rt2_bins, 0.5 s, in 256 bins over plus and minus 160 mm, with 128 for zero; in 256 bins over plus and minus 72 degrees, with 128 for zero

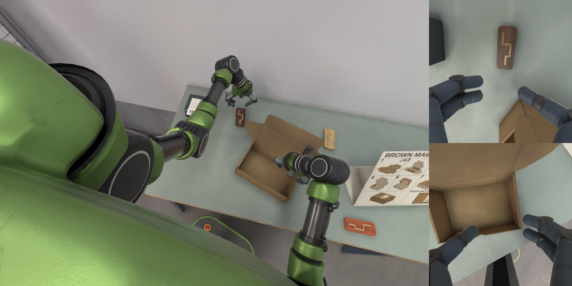R 455 -75 204, 21 -8 -97, -9 -99 7, 66, tips 0 -42 141, 12 41 142, -12 41 143. L 668 255 158, 1 -2 -100, 39 -92 2, 46, tips 0 32 130, 12 -31 131, -12 -31 131. Base. Camera 88 35 925, 39 25 -89, 53 -85 0

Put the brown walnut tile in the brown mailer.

0 128 128 128 128 128 128 122 128 128 128 128 128 128 128 128 128 133 126 129 129 129 129 160 128 128 128 128 128 128 128 128 128 128 128 128
